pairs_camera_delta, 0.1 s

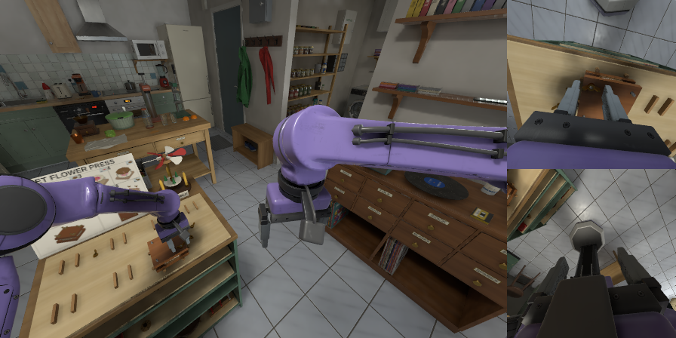R 73 133 353, 0 82 57, 99 -8 11, 94. L -275 277 651, 0 83 56, -78 35 -51, 42. Camera 1537, 0 -82 -57

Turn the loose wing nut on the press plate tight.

R: rotation rx=+0.0 ry=+0.1 rz=+0.1 | L: position x=+0 y=+0 z=+0 rotation rx=+0.0 ry=-32.6 rz=-22.3
